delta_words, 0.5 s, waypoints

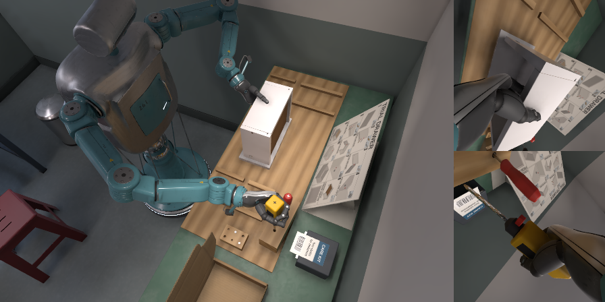R 72 894 288, 55 0 -83, 83 0 55, 0, tips 20 42 120, 22 50 114, 5 38 101. L 52 946 778, 65 -15 -74, -14 -99 7, 9, tips 15 -30 127, 21 -54 123, 1 -53 121. Base. Camera 1172, -9 85 52, 99 11 0

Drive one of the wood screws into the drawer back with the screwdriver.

R left 94 down 23 away 4 tipaway 1t504530482i496483488m501490483 L up 1 tipaway 0 close 9t500478494i499513494m503510493
